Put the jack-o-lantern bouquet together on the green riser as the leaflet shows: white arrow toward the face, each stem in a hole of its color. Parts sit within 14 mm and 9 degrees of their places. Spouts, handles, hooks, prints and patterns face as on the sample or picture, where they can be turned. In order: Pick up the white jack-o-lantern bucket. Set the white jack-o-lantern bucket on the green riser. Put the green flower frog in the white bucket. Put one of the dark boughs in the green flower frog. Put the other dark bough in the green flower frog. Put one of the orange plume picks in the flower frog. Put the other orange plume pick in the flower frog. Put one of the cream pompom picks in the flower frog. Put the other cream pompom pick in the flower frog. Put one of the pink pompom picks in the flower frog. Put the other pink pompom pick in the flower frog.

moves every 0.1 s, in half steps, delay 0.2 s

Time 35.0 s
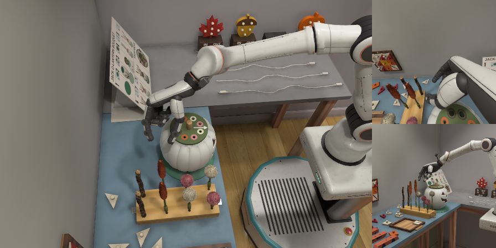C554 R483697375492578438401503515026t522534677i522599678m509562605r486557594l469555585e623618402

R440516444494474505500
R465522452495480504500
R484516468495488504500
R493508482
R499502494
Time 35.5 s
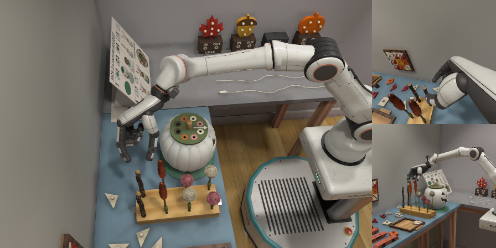C554 R468701361507575435400501490026t522534677i522599678m509562606r486557594l469555585e599636402

R501500498499500502500
hold
hold
R503516485t500503500i500497500
R507534470t500507500i500494500
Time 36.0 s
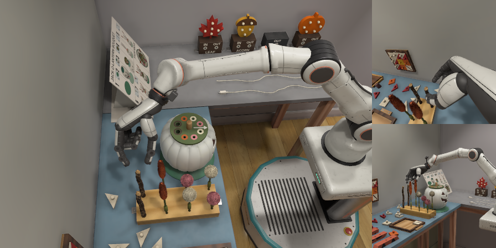C554 R467702359507574434401500489026t522534677i522599678m509562606r486557594l469555585e597638402

R508538466
R506526475t500506500i500494500
R503514485t500505500i500494500
R503508492t500504500i500494500
Rt499504500i500493500
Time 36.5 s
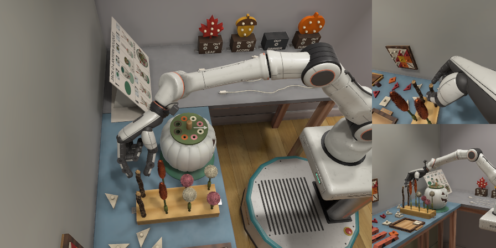C554 R468710352507574433401500489015t522541677i522593679m509562605r486557594l469555585e596638400

R503500500t499505500i500493500
Rt500505500i501493500
Rt500505500i501493500
Rt500505500i501493500
Rt500503499i500496499
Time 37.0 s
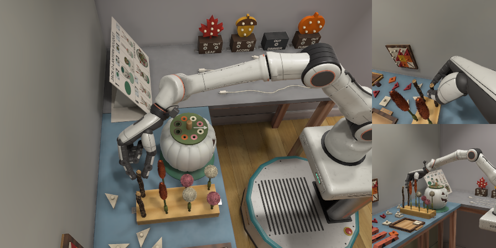C554 R468711352507574434401500490003t521548677i523583679m509562605r486557594l469555585e596638399

Rt501508498i501492497m500499497r500501497l501500498
Rt501512496i502488495m500499495r500500496l501501496
Rt501514495i502487495r500500496
Rt501515495i502486495m500500495r500500496l501501496
Rm500500495r500500496l501501497
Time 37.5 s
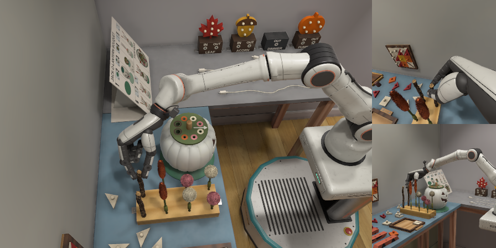C554 R468711352507574434401500490000t521549677i523580678m509562602r486557591l470556582e596638399

Rt501514496r500500496l501501497
R502492501m500500496r500501496l500501497
R502482501m500500496r500501496l500501497
R502466501
R502450501m500500496r500501496l500501497
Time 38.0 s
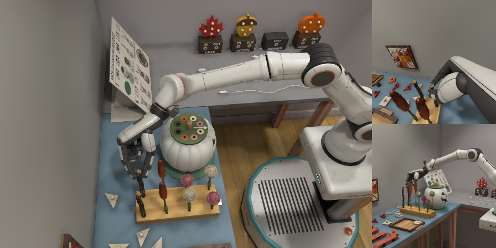C554 R468710352507574433401500490000t521550677i523580678m509562596r486557585l470558577e596638399

R502446501
R503452500m500501497r499501497l500501497
R503468500m500502498r499502498
R502482501
R502492501
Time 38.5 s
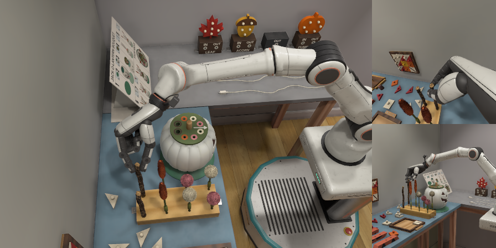C554 R468698352507574434401500490000t521550677i523580678m509563591r486559580l469559573e598636399

hold
hold
hold
R514472532500506497500
R522444561498510496500
